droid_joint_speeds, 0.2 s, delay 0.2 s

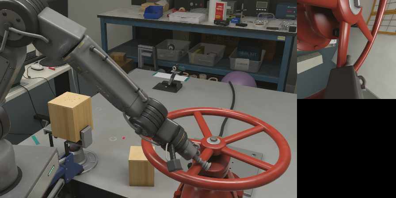R joints 16 27 20 114 40 -9 -145, 637 10 461, 74 2 -68, 66 16 73, 40. Torso joints 533. Base. Camera 561 -673 953, -9 91 -41, 99 10 0

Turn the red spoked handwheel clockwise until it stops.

[-0.32, -0.22, -0.06, 0.27, 0.36, -0.05, -0.12, 0.00, -0.002, 0.000, 0.000, 0.00]
